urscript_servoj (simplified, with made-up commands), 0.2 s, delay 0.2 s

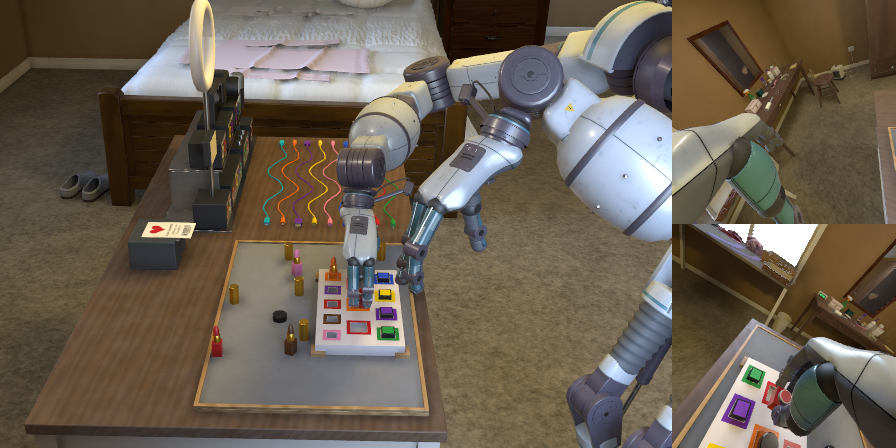R joints 80 57 -73 107 80 -49 -15, 667 -180 98, 0 0 -100, 51 86 -1, 27, tips 22 34 153, 34 81 155, 9 82 154. L joints 97 48 -52 109 51 -105 63, 749 258 430, 0 0 -100, -94 -34 0, 119, tips 22 14 152, 30 -130 154, 6 -130 154. Torso joints 486. Camera 1245 1067 962, -34 -82 -46, -93 38 2
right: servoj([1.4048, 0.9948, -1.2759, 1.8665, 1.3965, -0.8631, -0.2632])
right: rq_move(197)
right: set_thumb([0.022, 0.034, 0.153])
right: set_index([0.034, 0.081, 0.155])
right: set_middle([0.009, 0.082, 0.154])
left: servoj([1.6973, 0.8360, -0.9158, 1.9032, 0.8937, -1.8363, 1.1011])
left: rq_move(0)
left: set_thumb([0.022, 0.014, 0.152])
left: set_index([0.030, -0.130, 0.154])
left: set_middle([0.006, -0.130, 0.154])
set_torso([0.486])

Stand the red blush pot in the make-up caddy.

right: servoj([1.3945, 0.9095, -1.2800, 1.7671, 1.4761, -0.8819, -0.4540])
right: rq_move(229)
right: set_thumb([0.024, 0.048, 0.150])
right: set_index([0.033, 0.073, 0.152])
right: set_middle([0.009, 0.077, 0.152])
left: servoj([1.6975, 0.8362, -0.9150, 1.9039, 0.8947, -1.8363, 1.1016])
